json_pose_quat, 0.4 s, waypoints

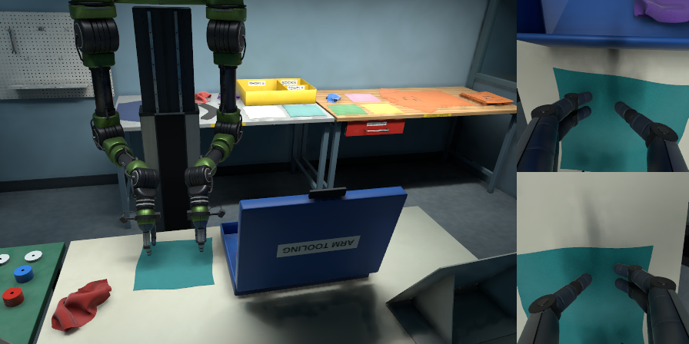R 425 -97 42, -1 0 -100, -100 6 1, 30, tips 0 -24 146, 12 24 147, -12 24 147. L 436 77 42, -1 0 -100, 100 -6 -1, 31, tips 0 25 146, 12 -23 147, -12 -23 147. Base. Camera 1540 7 864, -87 21 -44, 22 98 3
{"right": {"position": [0.425, -0.097, 0.042], "rotation": [0.004, 0.685, -0.728, -0.004], "gripper": 0.030, "thumb": [0.000, -0.024, 0.146], "index": [0.012, 0.024, 0.147], "middle": [-0.012, 0.024, 0.147]}, "left": {"position": [0.436, 0.077, 0.042], "rotation": [0.002, -0.728, -0.685, 0.005], "gripper": 0.031, "thumb": [0.000, 0.025, 0.146], "index": [0.012, -0.023, 0.147], "middle": [-0.012, -0.023, 0.147]}, "base": [0.000, 0.000, 0.000]}

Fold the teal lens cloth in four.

{"right": {"position": [0.464, -0.118, 0.026], "rotation": [0.003, 0.685, -0.729, -0.005], "gripper": 0.026, "thumb": [0.000, -0.022, 0.146], "index": [0.012, 0.021, 0.147], "middle": [-0.012, 0.021, 0.147]}, "left": {"position": [0.479, 0.092, 0.025], "rotation": [0.002, -0.728, -0.685, 0.002], "gripper": 0.026, "thumb": [0.000, 0.022, 0.146], "index": [0.012, -0.021, 0.147], "middle": [-0.012, -0.022, 0.147]}}
